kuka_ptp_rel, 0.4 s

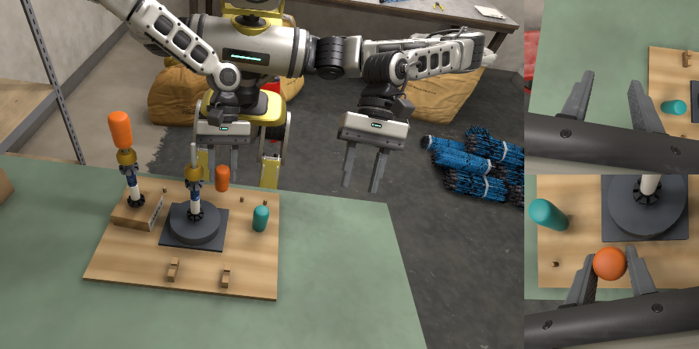R joints 133 13 -121 125 -99 56 103, 394 -14 89, 51 9 -85, 18 -98 0, 32. L joints 138 64 -120 122 83 -65 -127, 474 245 193, 64 -8 -77, -12 -99 0, 40. Torso joints 299. Base. Camera 906 39 607, -72 5 -70, -5 99 12

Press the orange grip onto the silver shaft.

R: PTP_REL {A1 6.76, A2 6.82, A3 6.38, A4 -7.84, A5 16.71, A6 6.34, A7 -19.49}
R: GRIP(22.3)
L: PTP_REL {A1 0.06, A2 0.06, A3 0.02, A4 0.04, A5 0.03, A6 -0.04, A7 -0.02}
